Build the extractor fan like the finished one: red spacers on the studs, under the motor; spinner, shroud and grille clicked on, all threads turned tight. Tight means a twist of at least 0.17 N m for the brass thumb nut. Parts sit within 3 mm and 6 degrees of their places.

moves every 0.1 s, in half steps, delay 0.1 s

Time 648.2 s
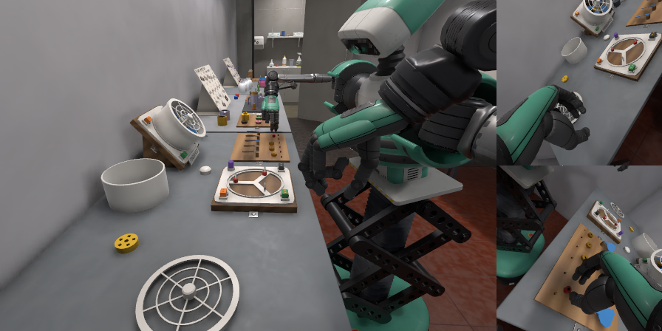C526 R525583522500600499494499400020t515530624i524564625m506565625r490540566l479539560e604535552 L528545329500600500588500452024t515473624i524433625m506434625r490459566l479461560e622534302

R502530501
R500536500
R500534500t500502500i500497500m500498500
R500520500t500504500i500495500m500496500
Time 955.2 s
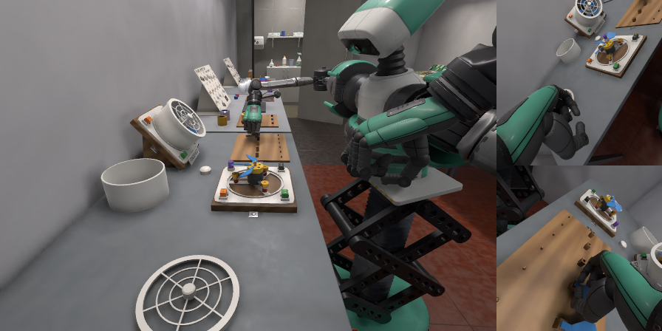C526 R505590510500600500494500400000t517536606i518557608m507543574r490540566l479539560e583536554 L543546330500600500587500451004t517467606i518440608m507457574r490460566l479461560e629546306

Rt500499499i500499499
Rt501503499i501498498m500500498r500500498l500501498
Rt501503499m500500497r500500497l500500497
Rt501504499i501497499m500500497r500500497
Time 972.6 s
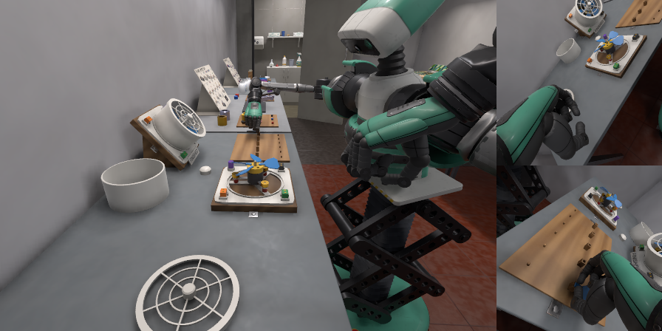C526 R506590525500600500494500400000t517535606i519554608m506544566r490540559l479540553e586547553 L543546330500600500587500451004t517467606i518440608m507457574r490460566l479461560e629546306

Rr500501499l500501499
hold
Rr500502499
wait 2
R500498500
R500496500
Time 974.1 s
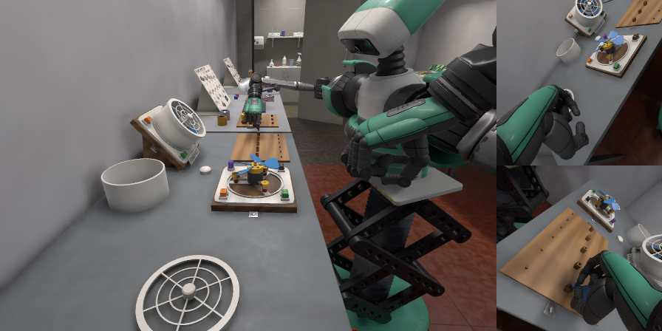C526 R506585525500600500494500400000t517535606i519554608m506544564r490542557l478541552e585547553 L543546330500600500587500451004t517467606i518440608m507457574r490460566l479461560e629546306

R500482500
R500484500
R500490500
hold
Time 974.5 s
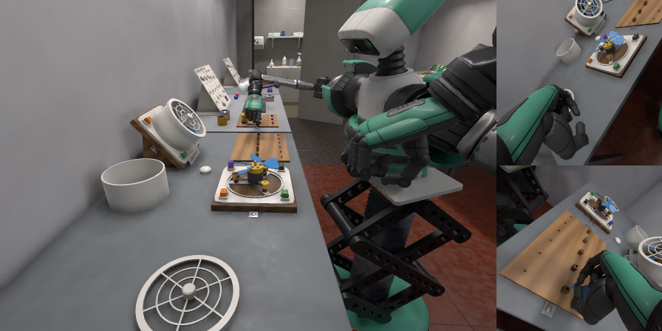C526 R506582525500600500494500400000t517535606i519554608m506544564r490542557l478541552e585546554 L543546330500600500587500451004t517467606i518440608m507457574r490460566l479461560e629546306

hold
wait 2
R501486483500492500500
R500474463500482500500
R499474435500466500500
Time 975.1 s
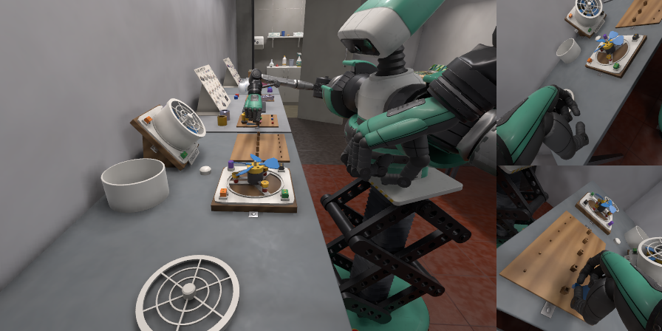C526 R506581524500600500496500400000t517535606i519554608m506544564r490542557l478541552e584546554 L543546330500600500587500451004t517467606i518440608m507457574r490460566l479461560e629546306

R498484410500454500500
R500490396500448500500
R500490394500446500500
R500488394500446500500
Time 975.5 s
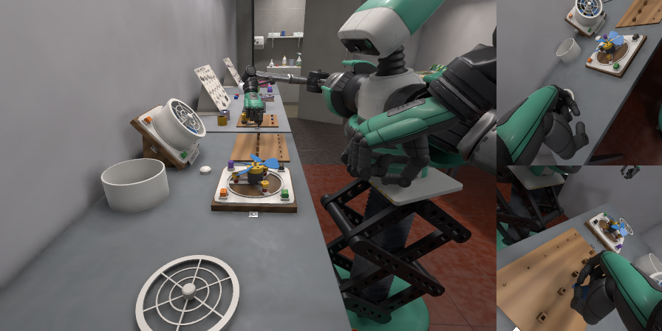C526 R506577507500600501525501403000t517535606i519554608m506544564r490542557l478541552e574537553 L543546330500600500587500451004t517467606i518440608m507457574r490460566l479461560e629546306

R499488392500446500500
R499490392499446502500
R498490393499446502500
R500488396497446501500e411448437
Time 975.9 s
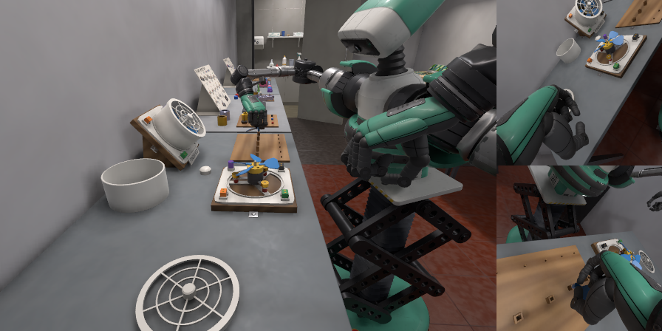C526 R505574485500600501560501420000t517535606i519554608m506544564r490542557l478541552e556525547 L543546330500600500587500451004t517467606i518440608m507457574r490460566l479461560e629546306

R500488394498446499500e410450424
R498488393499446502500e414458415
R498490393499446502500e418470406
R500488394499446502500t501505498e425476398
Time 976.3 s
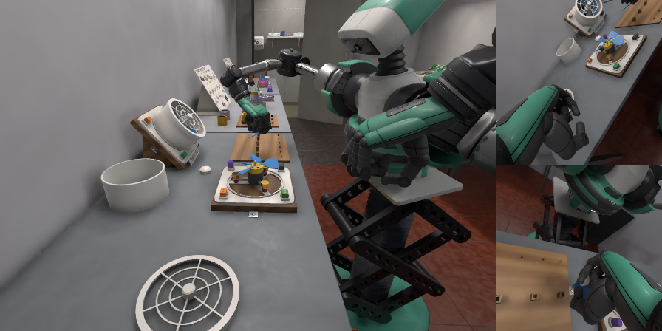C526 R505572463499600501587501450000t517535606i519554608m506544564r490542557l478541552e537515532 L543546330500600500587500451004t517467606i518440608m507457574r490460566l479461560e629546306

R500488394500446500500e432482388
R500488394498446499500e442486383
R500490396497446501500e453490379
R500488394499446502500e463496374
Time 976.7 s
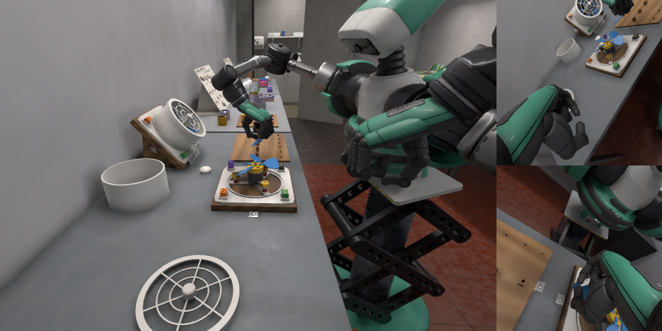C526 R504570441499600500599501487000t518535607i519554608m506544564r490542557l478541552e523511509 L543546330500600500587500451004t517467606i518440608m507457574r490460566l479461560e629546306

R500490394499446502500e472504369
R500490396499446502500e485504368
R500492400499448502500e498504374
R500502420499458502500e506510396
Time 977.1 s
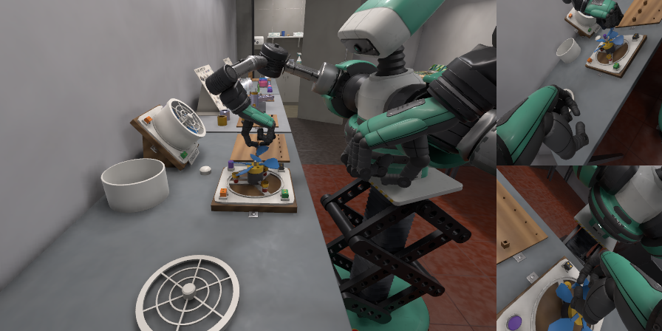C526 R504567419499600499597501526000t518535607i519554608m506544564r490542557l478541552e517511482 L543546330500600500587500451004t517467606i518440608m507457574r490460566l479461560e629546306

R499516444499470502500e506516427
R499524471
R501526492
R499520502498500499500
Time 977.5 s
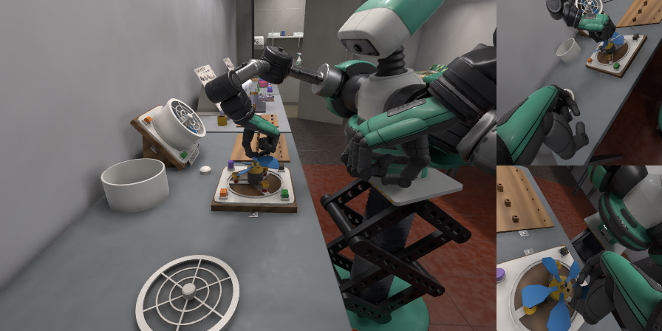C526 R504570406499600499588502547000t518535607i519554608m506544564r490542557l478541552e517514466 L543545330500600500587500451004t517467606i518440608m507457574r490460566l479461560e629546306

hold
R500500500
hold
hold
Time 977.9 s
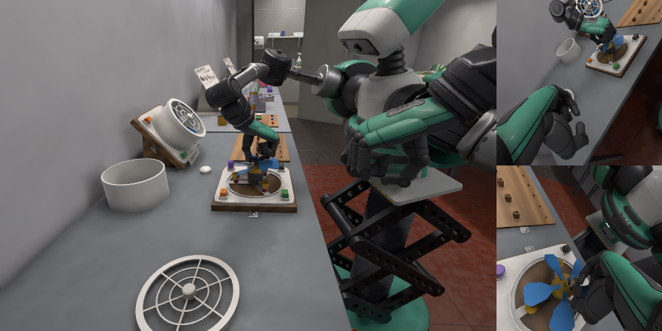C526 R504572406499600498588501547000t518535607i519554608m506544564r490542557l478541552e517515466 L543546330500600500587500451004t517467606i518440608m507457574r490460566l479461560e629546306

R498502499500494504500
R496506498501490507500
R499504497500492504500
hold
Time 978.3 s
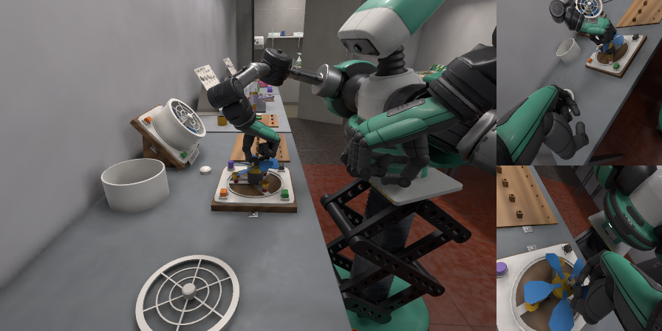C526 R503573406497600499586504550000t518535607i519554608m506544564r490542557l478541552e517515465 L543546330500600500587500451004t517467606i518440608m507457574r490460566l479461560e629546306

hold
hold
R500502500
R500504500
hold
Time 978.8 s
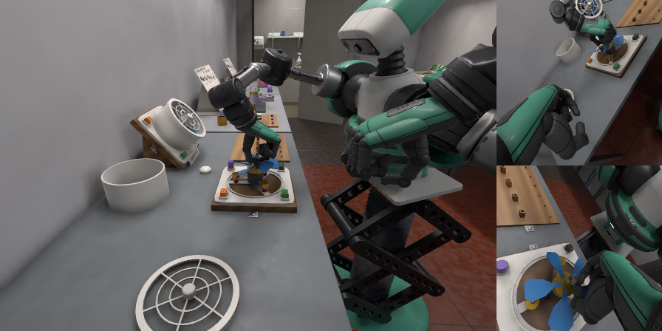C526 R503573406496600498586504551000t518535607i519554608m506544564r490542557l478541552e517515465 L543546330500600500587500451004t517467606i518440608m507457574r490460566l479461560e629546306

hold
hold
R502502501
R500506500
R499508502501500498500
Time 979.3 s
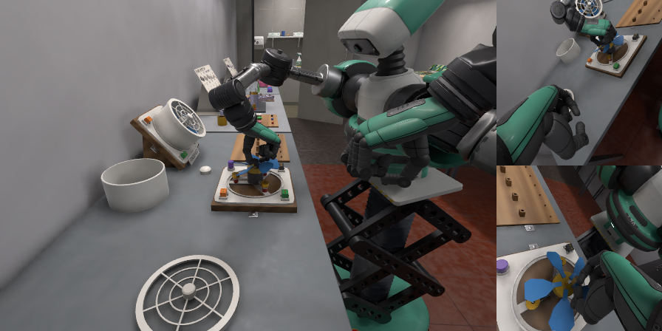C526 R503574406496600498586504551000t518535607i519554608m506544564r490542557l478541552e517515465 L543546330500600500587500451004t517467606i518440608m507457574r490460566l479461560e629546306

R500508500
hold
hold
hold
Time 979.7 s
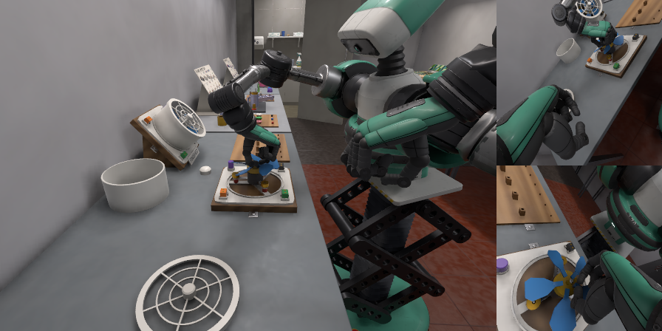C526 R503575406497600499586503551000t518535607i519554608m506544564r490542557l478541552e517516465 L543546330500600500587500451004t517467606i518440608m507457574r490460566l479461560e629546306

R500504500
R500508500
R500510500
R500508500t500503498i500497499
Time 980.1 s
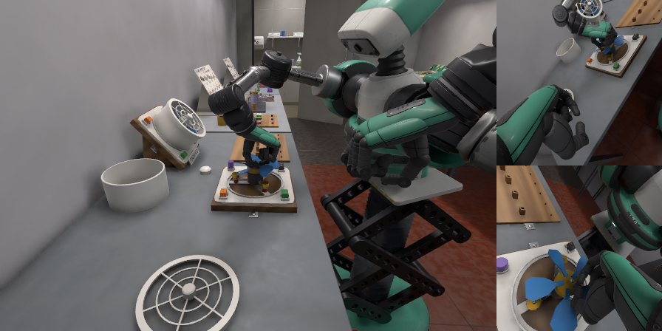C526 R503576406497600499586503551000t518535607i519554608m506544564r490542557l478541552e517517465 L543546330500600500587500451004t517467606i518440608m507457574r490460566l479461560e629546306

Rt500501499i500499499
Rt500499500i500501500
Rt500499500i500502500
Rt500498500i500503500
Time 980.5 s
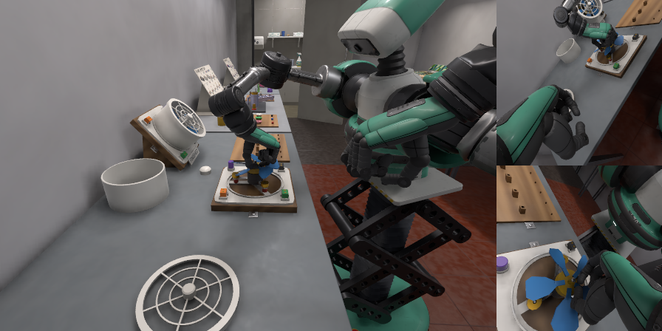C526 R503577406497600499586503551000t518535606i519554608m506544564r490542557l478541552e517517465 L543546330500600500587500451004t517467606i518440608m507457574r490460566l479461560e629546306

Rt500496500i500503500
Rt500496501i500503500
Rt500496500
hold
